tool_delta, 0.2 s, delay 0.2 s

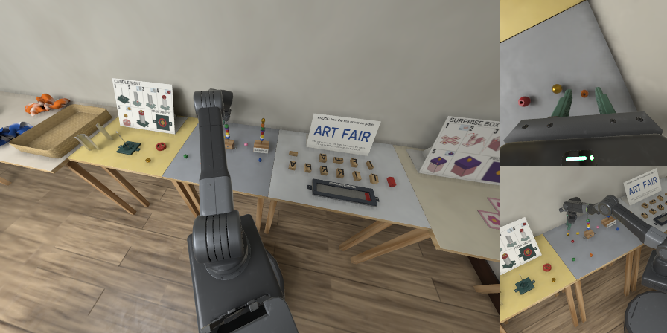R -197 689 924, -29 94 18, 53 0 85, 44. Base. Camera 733, 0 77 63, 100 0 0

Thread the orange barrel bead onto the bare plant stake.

R491500525 B500500500
